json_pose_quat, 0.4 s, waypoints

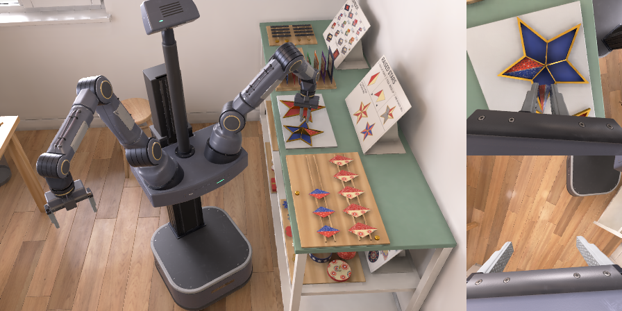R 283 -515 292, 0 0 -100, 0 100 0, 110. L 68 586 63, 12 -13 -98, -73 -68 0, 20. Base. Camera 1306 -501 1355, -64 36 -68, 51 86 -3
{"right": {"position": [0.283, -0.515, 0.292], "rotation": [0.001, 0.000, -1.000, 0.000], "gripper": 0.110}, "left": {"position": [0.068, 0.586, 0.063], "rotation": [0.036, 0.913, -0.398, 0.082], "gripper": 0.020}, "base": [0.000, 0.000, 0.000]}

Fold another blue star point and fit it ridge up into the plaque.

{"left": {"position": [0.068, 0.587, 0.036], "rotation": [0.047, 0.904, -0.412, 0.106], "gripper": 0.013}}
